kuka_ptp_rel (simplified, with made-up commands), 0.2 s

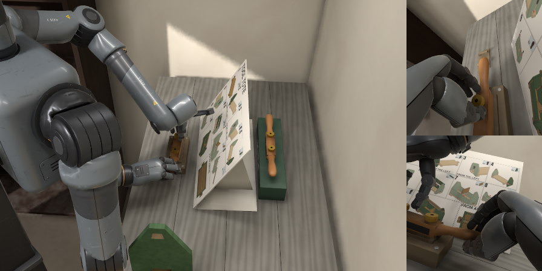R joints -11 12 -61 81 -82 -82 140, 388 -55 65, 69 -7 -72, 51 -66 55, 21, tips 17 28 124, 25 63 125, 6 66 125, -13 41 65. L joints 71 20 -105 88 56 -92 159, 509 34 84, 0 1 -100, -42 -91 -1, 26, tips 17 -26 123, 25 -67 125, 6 -69 124, -13 -40 66. Torso joints 802. Base. Camera -188 -747 1063, 53 50 -69, 69 -72 0

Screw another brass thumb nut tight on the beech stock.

R: GRIP(18.6)
L: PTP_REL {A1 0.09, A2 0.33, A3 -0.93, A4 0.61, A5 -1.41, A6 1.20, A7 -1.32}
L: GRIP(17.6)
L: SET_thumb({thumb_x 0.0, thumb_y 1.5, thumb_z 0.0})
L: SET_index({index_x -0.3, index_y 3.2, index_z -0.9})
L: SET_middle({middle_x 0.0, middle_y 2.0, middle_z 0.0})
